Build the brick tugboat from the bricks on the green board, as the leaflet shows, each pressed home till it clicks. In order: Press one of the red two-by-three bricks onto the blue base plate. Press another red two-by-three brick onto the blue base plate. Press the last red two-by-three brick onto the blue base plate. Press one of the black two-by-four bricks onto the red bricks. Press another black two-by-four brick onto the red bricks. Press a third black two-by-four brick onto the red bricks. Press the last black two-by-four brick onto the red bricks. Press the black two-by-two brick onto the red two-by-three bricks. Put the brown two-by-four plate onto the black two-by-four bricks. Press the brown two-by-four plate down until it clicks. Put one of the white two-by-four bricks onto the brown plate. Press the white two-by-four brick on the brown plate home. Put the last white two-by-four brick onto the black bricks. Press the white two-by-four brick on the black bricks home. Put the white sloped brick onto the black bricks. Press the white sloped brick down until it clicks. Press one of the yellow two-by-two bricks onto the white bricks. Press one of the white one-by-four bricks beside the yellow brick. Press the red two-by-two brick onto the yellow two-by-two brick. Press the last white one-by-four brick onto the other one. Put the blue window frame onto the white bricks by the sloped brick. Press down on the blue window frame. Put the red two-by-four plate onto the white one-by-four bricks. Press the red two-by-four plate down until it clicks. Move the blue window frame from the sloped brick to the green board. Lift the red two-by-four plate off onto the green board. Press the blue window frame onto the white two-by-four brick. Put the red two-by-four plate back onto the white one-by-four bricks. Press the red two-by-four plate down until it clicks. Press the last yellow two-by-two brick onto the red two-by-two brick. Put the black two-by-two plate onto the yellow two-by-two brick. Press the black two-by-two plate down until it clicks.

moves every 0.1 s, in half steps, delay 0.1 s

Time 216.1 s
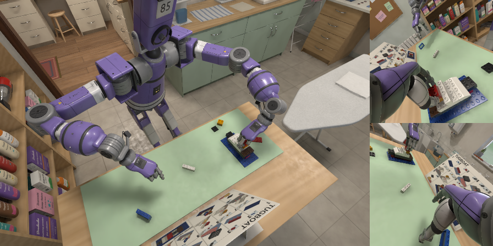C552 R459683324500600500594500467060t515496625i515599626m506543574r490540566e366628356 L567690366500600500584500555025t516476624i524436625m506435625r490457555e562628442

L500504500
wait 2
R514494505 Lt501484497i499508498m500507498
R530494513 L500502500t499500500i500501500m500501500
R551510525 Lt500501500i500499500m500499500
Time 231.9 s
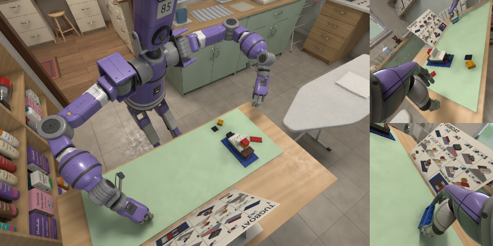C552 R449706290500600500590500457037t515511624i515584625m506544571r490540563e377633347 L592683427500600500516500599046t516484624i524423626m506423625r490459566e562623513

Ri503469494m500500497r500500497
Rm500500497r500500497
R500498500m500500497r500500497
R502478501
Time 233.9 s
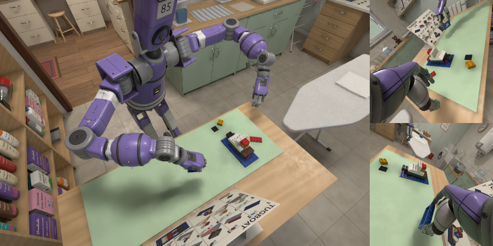C552 R509684335500600500600500508037t515512624i515584625m506545563r490543555e411634333 L592683427500600500516500599046t516484624i524423626m506423625r490459566e562623513

R588476566500478500500
R588478566500478500500
R587478564500478498500
R588478566500478498500
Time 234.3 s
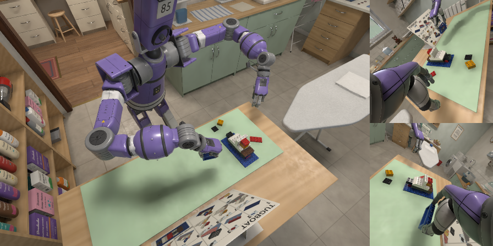C552 R527679348500600500597500524037t515512624i515584625m506545563r490543555e430634332 L592683427500600500516500599046t516484624i524423626m506423625r490459566e562623513

R585476564500478500500e598488516
R586478566500478500500e598486522
R585478564500478498500e600488530
R585478564500480498500
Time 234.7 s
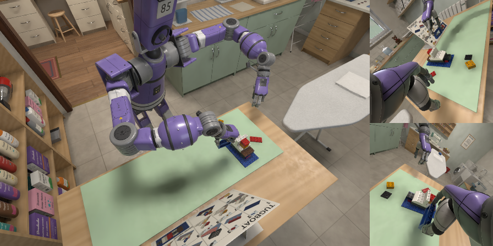C552 R544675362499600500592500539037t515512624i515584625m506545563r490543555e451632336 L592683427500600500516500599046t516484624i524423626m506423625r490459566e562623513

R585478562500480498500
R578494560500480500500
R568510552500482500500
R543528533
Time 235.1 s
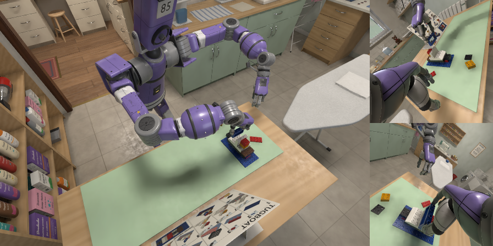C552 R560673374499600500586501552037t515512624i515584625m506545563r490543555e469632346 L592683427500600500516500599046t516484624i524423626m506423625r490459566e562623513

R517538512500496498500
R502530500
hold
hold
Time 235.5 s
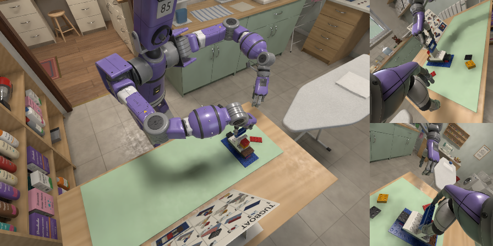C552 R563678375500600500585500553037t515512624i515584625m506545563r490543555e471635348 L592683427500600500516500599046t516484624i524423626m506423625r490459566e562623513

hold
hold
R498500500
hold
hold
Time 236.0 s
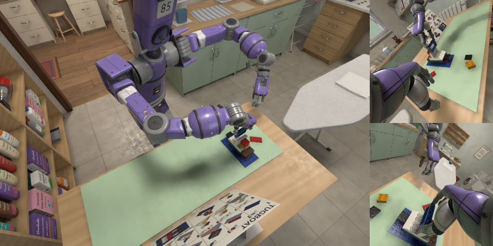C552 R562678375500600500585500553037t515512624i515584625m506545563r490543555e471635348 L592683427500600500516500599046t516484624i524423626m506423625r490459566e562623513

hold
R502506500e500496500
R502514500
R502526500
R500536500
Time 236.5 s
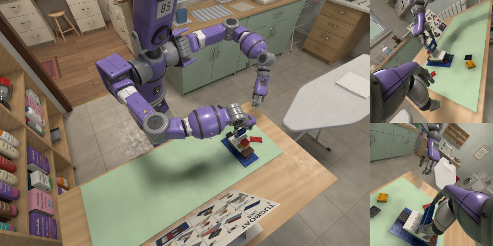C552 R563680375500600500585500553037t515512624i515584625m506545563r490543555e471635348 L592683427500600500516500599046t516484624i524423626m506423625r490459566e562623513

R500540500
R502534500t504531494
R502526500
R503516497
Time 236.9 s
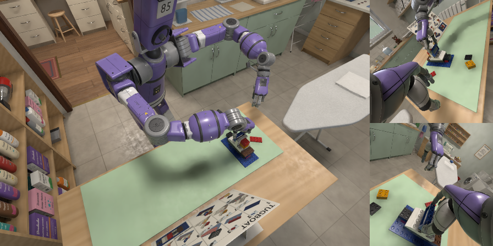C552 R563688375500600500585500553037t516512625i515584625m506545563r490543555e471640349 L592683427500600500516500599046t516484624i524423626m506423625r490459566e562623513

R501508496
hold
R495502497
R493502496t501531493
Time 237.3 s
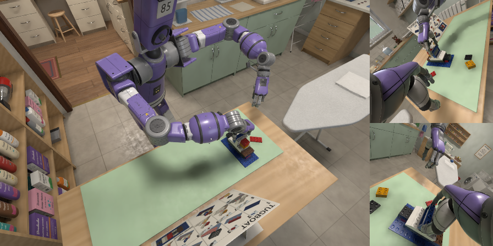C552 R563689375500600500585500553037t517512625i515584625m506545563r490543555e471640349 L592683427500600500516500599046t516484624i524423626m506423625r490459566e562623513

R493502496
hold
R502502501
R505504503
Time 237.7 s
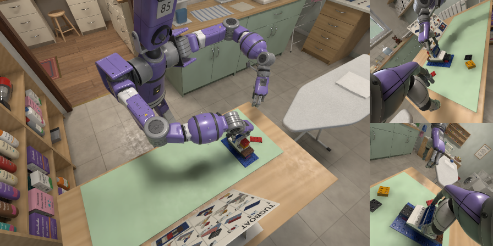C552 R562689374500600500585500553037t516512624i515584625m506545563r490543555e470640348 L592683427500600500516500599046t516484624i524423626m506423625r490459566e562623513

R505508503
R502514501
R500520500
R500526500
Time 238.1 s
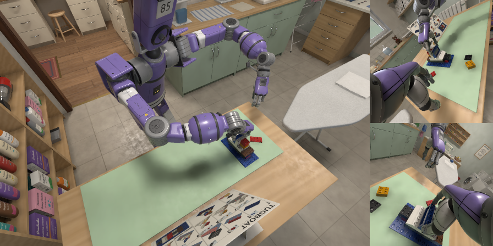C552 R563689374500600500585500553038t516511624i515583625m506545563r490543555e471641349 L592683427500600500516500599046t516484624i524423626m506423625r490459566e562623513

R500526500
hold
R500516500
R500510500
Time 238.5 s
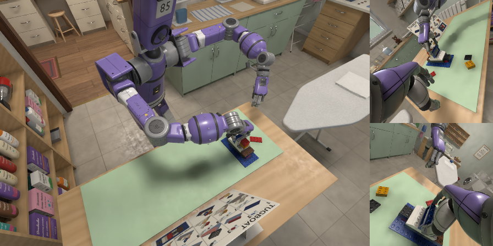C552 R563690374501600500585499553038t516510624i515582625m506545563r490543555e471641349 L592683427500600500516500599046t516484624i524423626m506423625r490459566e562623513

R500508500
hold
hold
R504502501
R508496500
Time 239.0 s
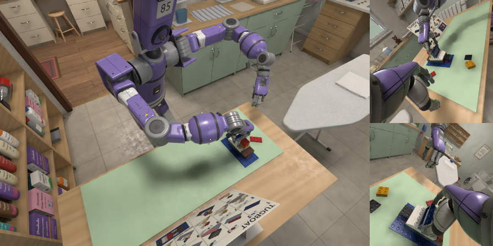C552 R563689374500600500585500553038t516510624i515582625m506545563r490543555e471641349 L592683427500600500516500599046t516484624i524423626m506423625r490459566e562623513

hold
hold
R495500497
R492500494e492492494
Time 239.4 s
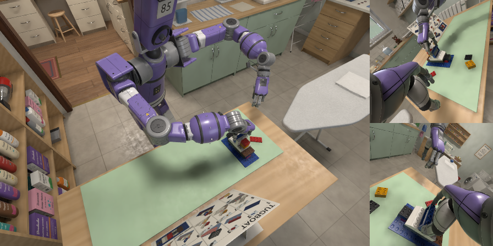C552 R564689374500600500585500553038t516510624i515583625m506545563r490543555e472641349 L592683427500600500516500599046t516484624i524423626m506423625r490459566e562623513

R493502496
R498500499
R503502503
R505500503
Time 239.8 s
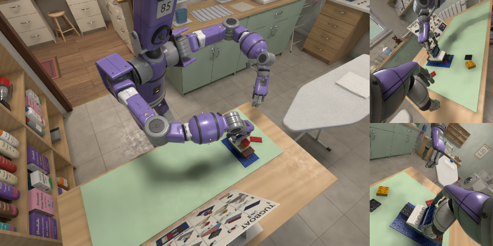C552 R563689374500600500585500553038t516510624i515583625m506545563r490543555e471640348 L592683427500600500516500599046t516484624i524423626m506423625r490459566e562623513

R503502503
hold
hold
hold
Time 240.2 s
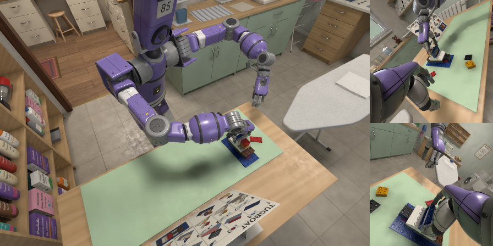C552 R563689374500600500585500553038t516510624i515583625m506545563r490543555e471640349 L592683427500600500516500599046t516484624i524423626m506423625r490459566e562623513

hold
hold
R500502498
hold
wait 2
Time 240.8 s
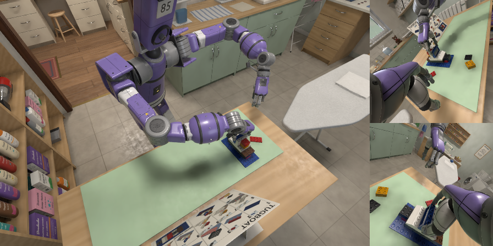C552 R563689374500600500585500553039t516510624i515583625m506545563r490543555e471640349 L592683427500600500516500599046t516484624i524423626m506423625r490459566e562623513

Rt501517499i501484499
R500502500t500499500i500499500
Ri500501500
Rt500499500i500501500
Rt500499500i500501500
Rt500498500i500502500
Rt500492500i500508500m500499504r500498504
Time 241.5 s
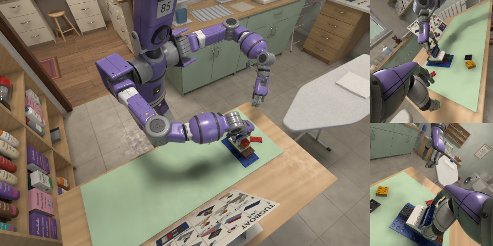C552 R563690374500600500585500553043t516507624i515586625m506545563r490543555e471640349 L592683427500600500516500599046t516484624i524423626m506423625r490459566e562623513

Rt499494500m500498507r500497506
Ri500503500m500499509r500498508
hold
Rt500501500m500501504r500500504
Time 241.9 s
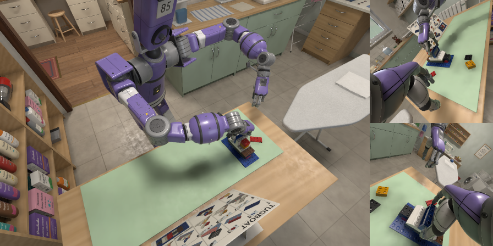C552 R563690374500600500585500553051t515502624i515592625m506543572r490540563e471640349 L592683427500600500516500599046t516484624i524423626m506423625r490459566e562623513

hold
Rm500500502
Rr500500501
R500494500
R500482500
R500470500
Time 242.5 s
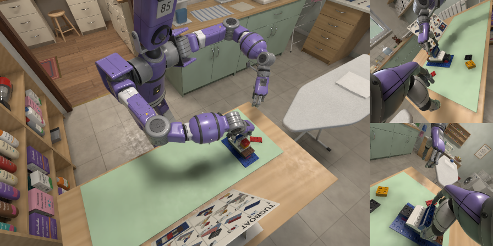C552 R563689374500600500585500553050t515502624i515591625m506543574r490540566e471639349 L592683427500600500516500599046t516484624i524423626m506423625r490459566e562623513

R500462500
R500468500
R500482500
hold
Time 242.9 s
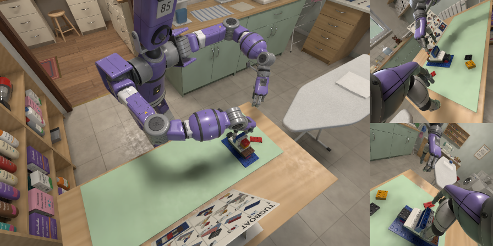C552 R563682374500600500585500553050t515502624i515591625m506543574r490540566e471636348 L592683427500600500516500599046t516484624i524423626m506423625r490459566e562623513

hold
hold
Rt505502501i500503500m500500501
Rt532520500i502515497m499499515r500499507
Rt553546487i506534487m498529545r498508533
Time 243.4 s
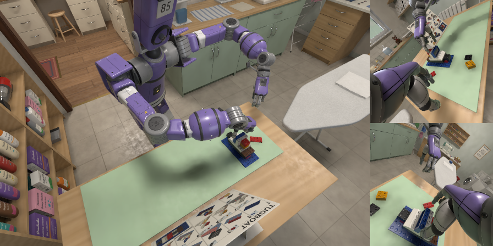C552 R563682374500600500585500553047t525507626i515597625m506542579r490540568e471636348 L592683427500600500516500599046t516484624i524423626m506423625r490459566e562623513

Rt549569468i509544475m498581544r495550553
Rt516576454i509531480m499601513r492594530
Rt487559461i506515487m500575485r493593495
Rt481533477i503507492r498555477
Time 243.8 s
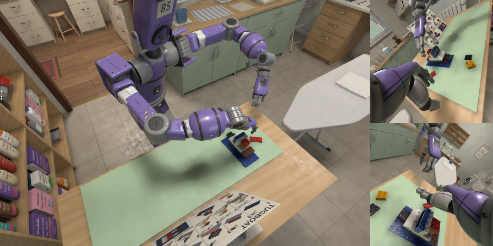C552 R563682374500600500585500553033t569591582i526639602m504640614r482626613e471636348 L592683427500600500516500599046t516484624i524423626m506423625r490459566e562623513

Rt494510491i500501499m500507495
Rt498494505i494478518m500478513r501495504
Rt494479513i490445530m500431515r502454521
Rt483465514i493419522m501404481r506411503
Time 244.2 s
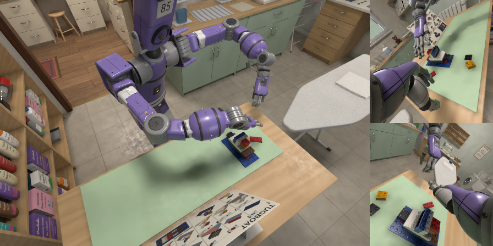C552 R563682374500600500585500553008t557594582i520618618m504617624r483628611e471636348 L592683427500600500516500599046t516484624i524423626m506423625r490459566e562623513

Rt471457503i497431507m502426454r507413464
Rt470462494i500463498m502467455r505449447
Rt480478494m501494479r502486463
Rt491489497m500499493
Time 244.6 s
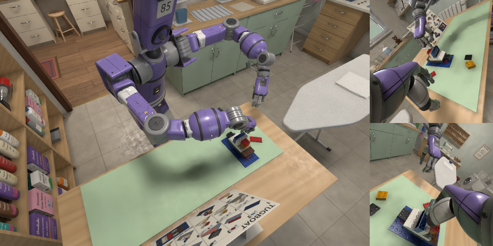C552 R563682374500600500585500553000t525548583i517554626m506544577r490541569e471636348 L592683427500600500516500599046t516484624i524423626m506423625r490459566e562623513

Ri500497499
R500502500503500497500t498498499i500497499
R500502498508500492500i500496499
R499504496513500487500t499499499
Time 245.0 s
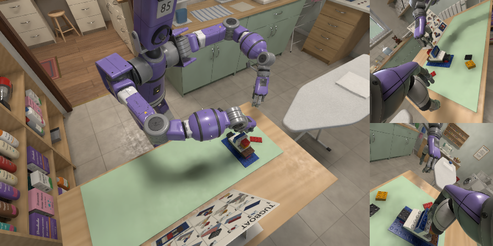C552 R563682374502600503585497553000t522545581i517548625m506543574r490540566e470638348 L592683427500600500516500599046t516484624i524423626m506423625r490459566e562623513

R499506494518498481500
R499508494522498478500
R497508497522498478500
R497506497520500479500
